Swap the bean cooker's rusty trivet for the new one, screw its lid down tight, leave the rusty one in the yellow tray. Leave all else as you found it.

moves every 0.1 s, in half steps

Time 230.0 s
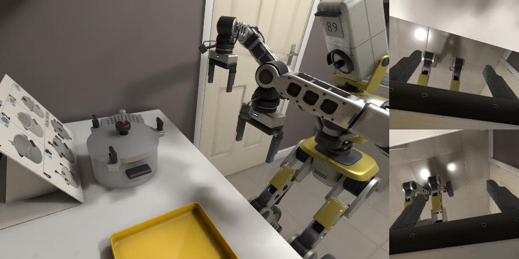C529 R532568459500600500448500585110e567526520 L551588379500600500448500585110e607548336

hold
L517500493
L543500483
L569500473
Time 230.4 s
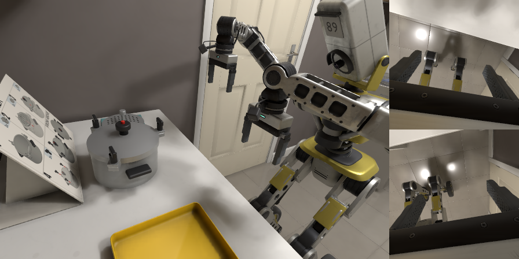C529 R532568459500600500448500585110e567526520 L557588377500600500448500585110e610548332

L586500466
L594500465
L597500464
L597500462
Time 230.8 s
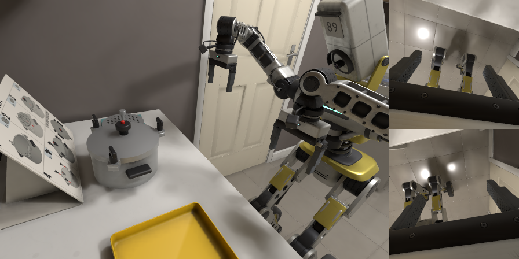C529 R532568459500600500448500585110e567526520 L577588369499600500448500585110e623549319

L597498462
L588498467
L575500472
L548500481e545500482
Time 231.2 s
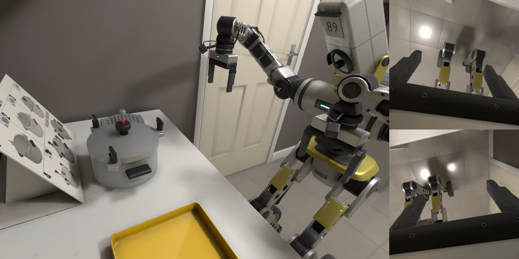C529 R532568459500600500448500585110e567526520 L595588363499600500448500585110e639551310

L520500492e521494494
hold
L500500500
hold
R500494500 L500494500
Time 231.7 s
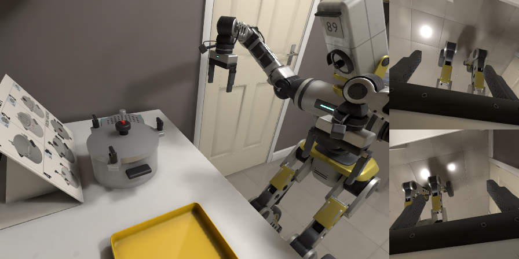C529 R532568459500600500448500585110e567526520 L596588362500600500448500585110e642551309

R500482500e500482500 L500482500e498484501
R500466500e500466500 L500466500e500466500
R500454500e500456500 L500454500e500456500
R500448500e501454497 L500448500e498454501
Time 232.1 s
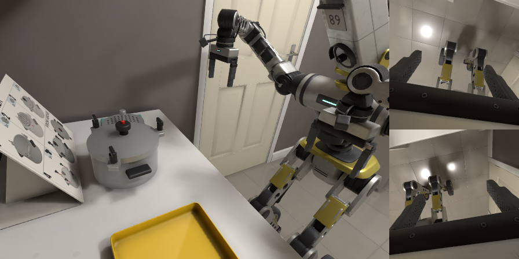C529 R532562459500600500448500585110e567520520 L596581362500600500448500585110e642545309

R500452500e501454497 L498450501e498454501
R500458500e500458500 L500456500e500456500
R500462500e500460500 L500462500e500460500
R500462500e500460500 L500462500e500462500
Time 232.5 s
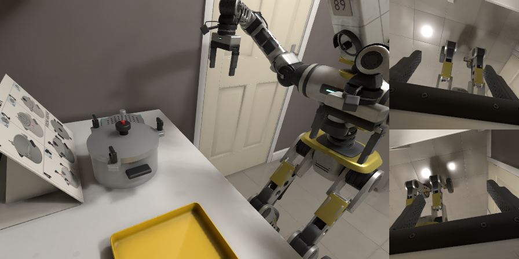C529 R532552458500600500448500585110e568510520 L596571362500600500448500585110e641535309

R500464500e501462502 L500466500e500462500
R500474500e497468503 L500476500e501468497
Re497484503
hold
